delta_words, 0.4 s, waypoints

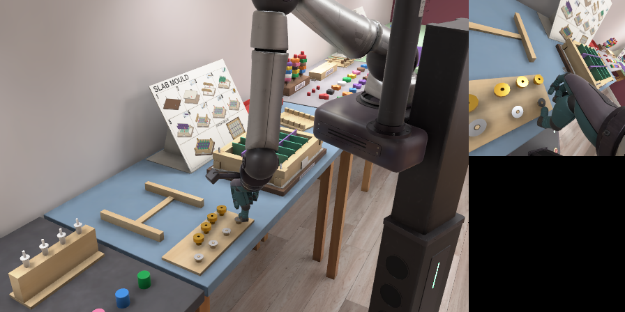R 17 641 977, 0 100 0, -24 0 97, 19, tips 17 23 106, 17 71 107, 6 44 74, -10 40 66, -21 39 60. Base. Camera 1524, 0 44 90, 100 -1 0

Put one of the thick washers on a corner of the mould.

R left 1 down 20 away 1 tipaway 0 open 1t500500500i500500500m500500500r500500500l500500500 B500500500
